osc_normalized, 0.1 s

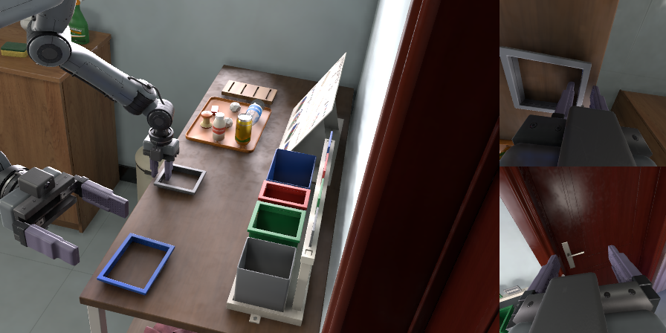R 438 -246 1286, 100 0 -4, 0 -100 0, 94. L 89 432 796, 0 0 -100, -98 -20 0, 33. Base. Camera 815 -651 1797, -30 75 -59, 90 44 9

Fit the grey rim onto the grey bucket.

[0.000, 0.000, 0.000, 0.000, 0.000, 0.000, -1.00, -0.001, 0.000, -0.002, 0.000, 0.000, 0.000, 1.00, 0.000, 0.000, 0.000]
